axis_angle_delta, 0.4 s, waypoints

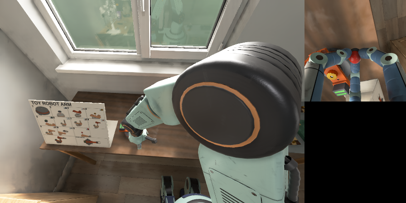R 265 301 94, 4 1 -100, -65 76 -2, 14, tips 0 -16 146, 13 8 146, -13 7 146. Base. Camera 52 215 724, 62 4 -78, 6 -100 0

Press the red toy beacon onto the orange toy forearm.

position: 0.6 -1.6 9.1; rotation: 0.08 0.01 -1.00 8.1; gripper: 0.0; thumb: 0.0 2.0 -1.1; index: -2.5 -1.5 -1.8; middle: 2.5 -1.5 -1.8
base: 0.0 0.0 0.0
